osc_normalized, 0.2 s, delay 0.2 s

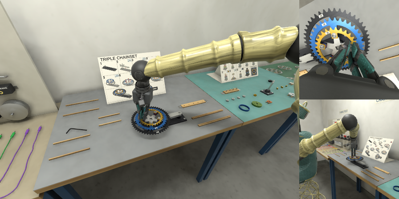R 619 63 937, 0 0 -100, 25 97 0, 8. Base. Camera 137 5 1383, 81 5 -59, 6 -100 0

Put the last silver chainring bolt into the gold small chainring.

[-0.017, -0.018, -0.001, -0.006, -0.011, -0.533, 1.00, 0.000, 0.000, 0.000]
